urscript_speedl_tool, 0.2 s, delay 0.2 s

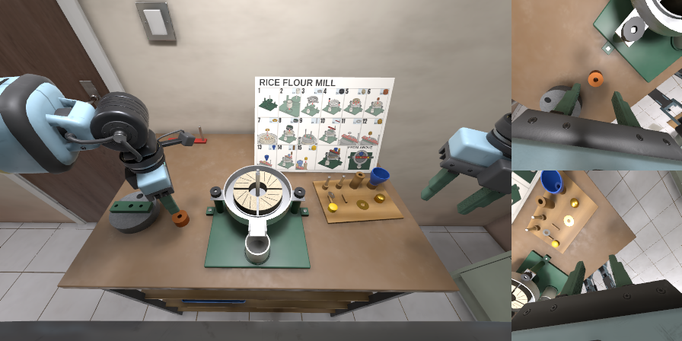R 341 274 185, 0 100 0, 85 0 -53, 44. L -203 364 251, 1 100 1, 47 0 -88, 58. Base. Head 0 47. Camera 476, 0 73 68, 100 0 0

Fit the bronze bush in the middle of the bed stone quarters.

speedl(in_tool([0.000, 0.000, 0.000, 0.00, 0.00, 0.00]), a=5) # right
rq_move(152) # right
speedl(in_tool([-0.001, -0.001, 0.004, -0.02, 0.01, -0.01]), a=5) # left
rq_move(120) # left
set_base([0.000, 0.000, 0.00])
set_head([0.00, 0.00])
